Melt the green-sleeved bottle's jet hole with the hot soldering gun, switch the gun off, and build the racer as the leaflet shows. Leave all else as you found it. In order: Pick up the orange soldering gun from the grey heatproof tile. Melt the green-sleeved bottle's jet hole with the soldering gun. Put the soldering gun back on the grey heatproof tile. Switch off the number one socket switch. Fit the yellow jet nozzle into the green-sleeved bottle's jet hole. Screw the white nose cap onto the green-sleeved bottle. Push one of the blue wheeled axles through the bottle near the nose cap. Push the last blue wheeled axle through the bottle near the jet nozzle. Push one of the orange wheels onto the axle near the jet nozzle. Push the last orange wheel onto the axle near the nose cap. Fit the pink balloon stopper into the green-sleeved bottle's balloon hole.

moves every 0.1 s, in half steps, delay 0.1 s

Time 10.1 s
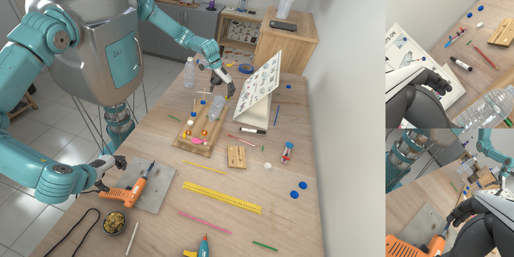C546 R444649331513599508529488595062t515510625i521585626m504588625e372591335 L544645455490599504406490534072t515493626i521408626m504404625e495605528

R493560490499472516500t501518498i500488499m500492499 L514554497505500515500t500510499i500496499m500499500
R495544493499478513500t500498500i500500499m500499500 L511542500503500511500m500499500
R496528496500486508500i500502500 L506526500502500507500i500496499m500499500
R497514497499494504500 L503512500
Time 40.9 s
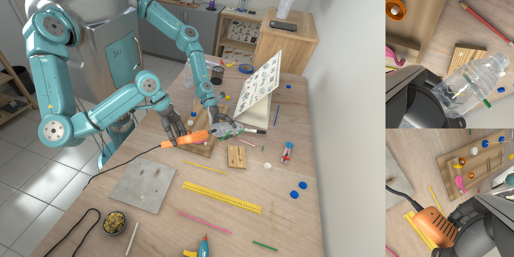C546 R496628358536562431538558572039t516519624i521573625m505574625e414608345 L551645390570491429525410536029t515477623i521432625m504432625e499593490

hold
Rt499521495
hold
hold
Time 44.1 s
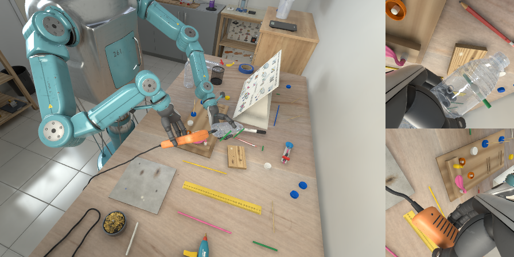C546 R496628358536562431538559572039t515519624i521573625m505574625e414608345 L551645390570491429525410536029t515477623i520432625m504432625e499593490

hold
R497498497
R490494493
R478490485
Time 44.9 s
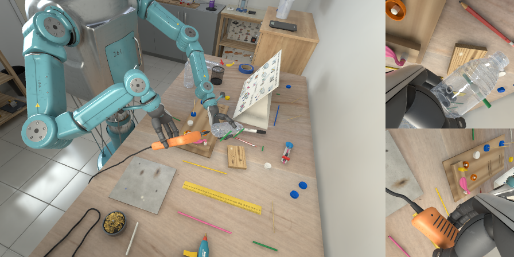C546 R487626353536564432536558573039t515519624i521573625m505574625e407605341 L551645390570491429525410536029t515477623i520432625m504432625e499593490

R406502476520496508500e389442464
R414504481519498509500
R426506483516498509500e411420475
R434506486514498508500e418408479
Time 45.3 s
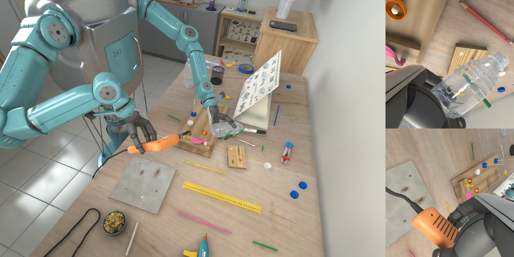C546 R469626348533574442531550581039t515519624i521572625m505574625e386594334 L551645390570491429525410536029t515477623i520432625m504432625e499593490

R440504488514498505500t503521495e433436496 Lt500483496
R446504491514496505500e444496516
R447506489513496507500
R443506485513498507500
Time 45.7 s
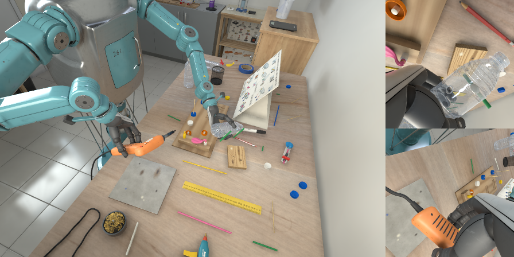C546 R456628346531581451527542587039t516519624i521573625m504574625e371583333 L551645390570491429525410536029t514476623i520433625m504432625e499593490

R424510482516498509500
R409518478520498510500
R406530478526496513500
R410542480529494516500
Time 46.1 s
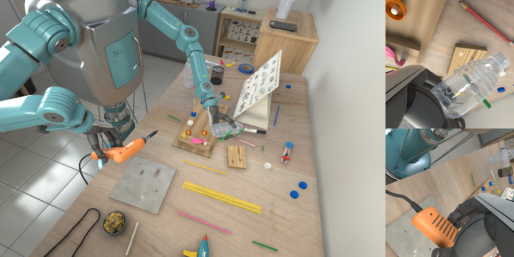C546 R440631343527589463523531592039t516519624i521573625m504574625e358594343 L551645390570491429525410536029t514476623i520433625m504432625e499593490

R417552481530494517500
R420558481532494516500
R421560479532494516500
R424560479532494516500
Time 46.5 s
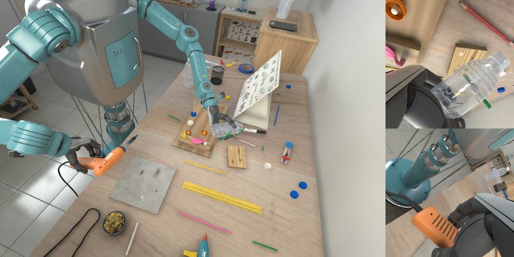C546 R422642339519597486516511598039t516519624i521573625m504574625e351597351 L551645390570491429525410536029t514476623i520433625m504432625e499593490

R437558483530494514500 Lt502483497
R461554483526496513500e516488477
R502550483517498511500e538490462
R543544483509498505500
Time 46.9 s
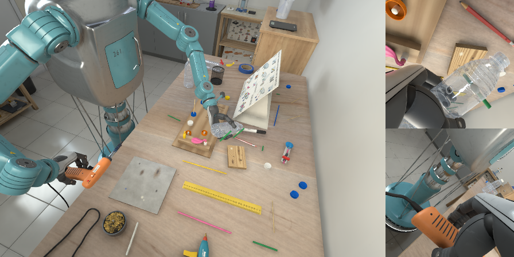C546 R410655336509599507512492599039t516519624i521573625m504574625e351596350 L550645390570491429525410536029t514477624i520433625m504432625e499593490

R574540484
R587538485t500521495
R587536485e584534482
R577534487
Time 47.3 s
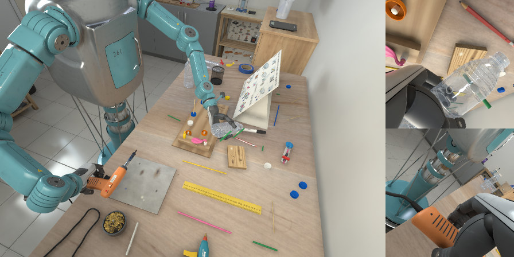C546 R424663334508599510511489599039t516519624i521573625m504574625e366598342 L551645390570491429525410536029t514477624i520433625m504432625e499593490

R559528492
R541524494
R527522492
R520520494500500500500
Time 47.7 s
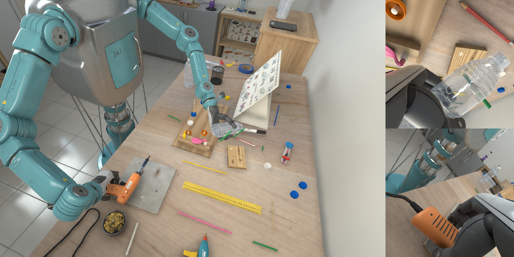C546 R437670331508599510511489599039t515519624i521573625m504574625e380605341 L551645390570491429525410536029t514477624i520433625m504432625e499593490

R515518495
R515516495
R510512495
R507508498
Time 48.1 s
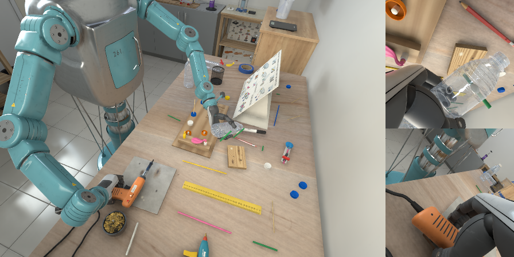C546 R441674330507599510511489599039t515519624i521573625m504574625e386607342 L551645390570491429525410536029t514477624i520433625m504432625e499593490

R504504498
hold
hold
hold
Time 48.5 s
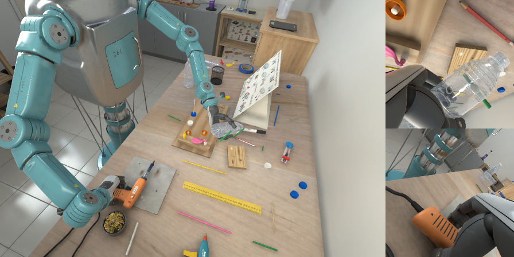C546 R441675330507599510511489599039t515519624i521573625m504574625e388608342 L551645390570491429525410536029t514477624i520433625m504432625e499593490

Rt501516497i500490498m500494498 Lt503484496i500512497
Rt500505499i500497499m500498499 Lt503486497i500511497m501505498
Rt500499500i500501500m500501500 Lt502487498i500510498m500504499
Rt500499500i500501500m500501500 Lt501488498
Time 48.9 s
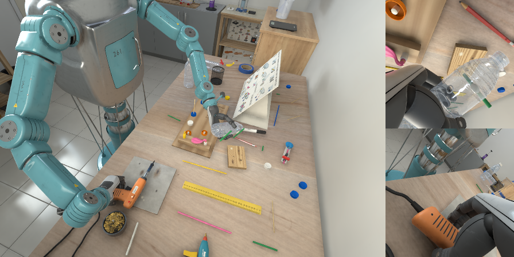C546 R441675330507599510511490599040t516519624i521573625m504574625e388608342 L551645390570491429525410536029t515477624i521432625m504432625e499593490

Rt500499500i500502500m500502500 Lm500503499
Rt500498500i500502500m500502500 Lt501489498i500510498
Rt500495500i500506500m500506500 Li500509498
Rt500493500i500508500m500507500
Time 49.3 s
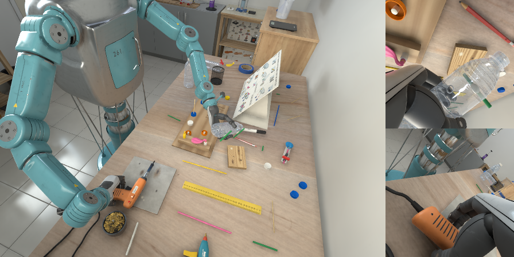C546 R441674330508599510511490599045t516516624i521576625m504577625e388608342 L551645390570491429525410536031t516477624i521432625m504432625e499593490

hold
Rt500497500
Lt500490498
hold
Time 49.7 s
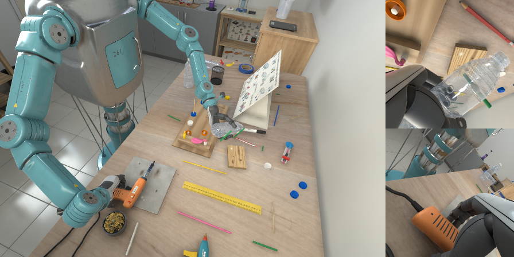C546 R441674330508599510511490599058t515510624i522583625m504583625e388608342 L551645390570491429525410536031t516477624i521432625m504431625e499593490

hold
Lt501489498
hold
hold
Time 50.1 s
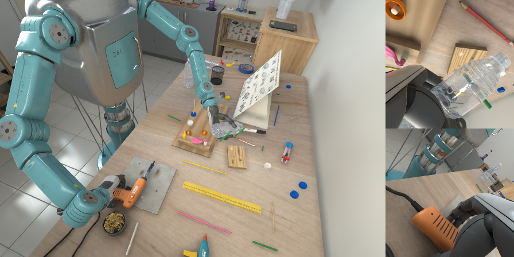C546 R441674330508599510511490599058t515510624i522583625m504583625e388608342 L551645390570491429525410536031t515478624i521432625m504432625e499593490

R500486500
R500470500
R500450500
R500438500
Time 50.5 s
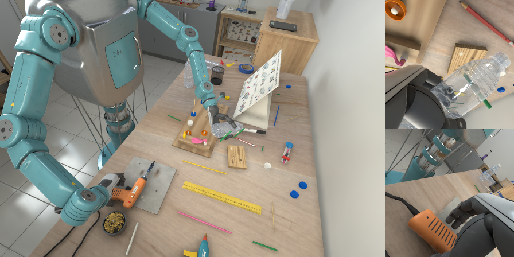C546 R441670330508599510511490599058t515510624i522583625m504583625e386606341 L551645390570491429525410536031t515478624i521432625m504432625e499593490

R500444500
R499460501
R499480501
R500494500
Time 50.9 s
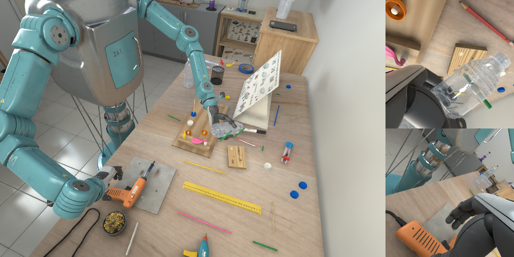C546 R441660330507599509511490599058t515510624i522583625m504583625e382602339 L551645390570491429525410536031t515478624i521432625m504432625e499593490

hold
hold
hold
hold
